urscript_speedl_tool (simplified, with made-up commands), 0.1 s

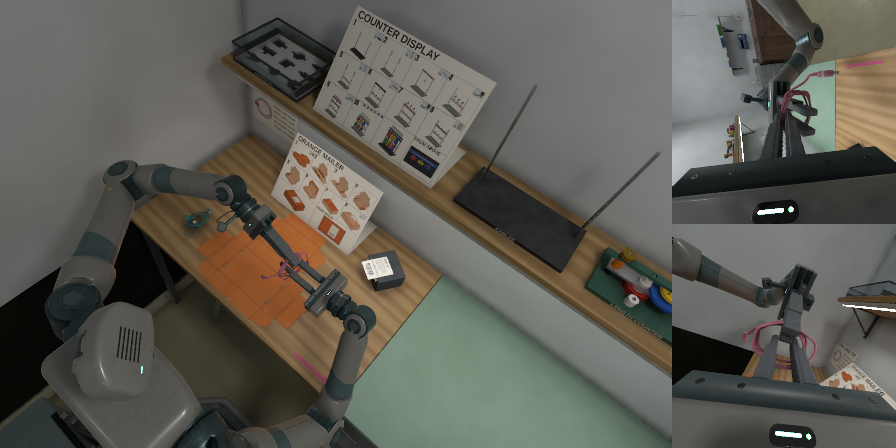R -15 1089 616, -76 0 64, 63 -20 75, 22. L 1 1058 600, 71 38 -59, -30 92 24, 6. Base. Camera 2308, 9 82 57, 99 -11 0

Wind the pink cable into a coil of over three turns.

right: speedl(in_tool([-0.005, 0.001, 0.006, -0.03, 0.01, -0.30]), a=5)
right: rq_move(212)
left: speedl(in_tool([0.000, 0.000, 0.000, 0.00, 0.00, 0.00]), a=5)
left: rq_move(255)
set_base([0.000, 0.000, 0.00])
